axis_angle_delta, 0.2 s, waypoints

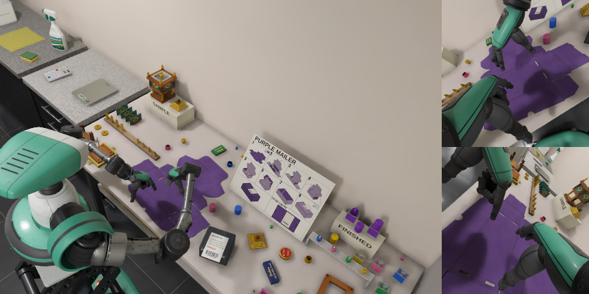R 509 -4 928, 0 -3 -100, -1 100 -3, 96, tips 15 -12 123, 21 106 124, 4 106 125, -13 107 122, -28 104 102. L 368 39 938, -12 -22 -97, -99 -7 13, 72, tips 15 12 123, 15 -105 124, 6 -43 74, -10 -40 67, -21 -38 60. Base. Camera -49 -924 2267, 47 53 -71, 79 -62 5

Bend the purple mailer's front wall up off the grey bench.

right position: 0.0 0.0 0.0; thumb: 0.0 0.0 0.0; index: 0.0 0.0 0.0; middle: 0.0 0.0 0.0; ring: 0.0 0.0 0.0; little: 0.0 0.0 0.0
left position: -0.7 -0.6 -0.5; rotation: 0.69 -0.69 -0.22 4.7; gripper: 7.2; thumb: 0.0 0.0 0.0; index: 0.0 0.0 0.1; middle: 0.0 0.0 0.0; ring: 0.0 0.0 0.0; little: 0.1 0.0 0.1
base: 0.0 0.0 0.0
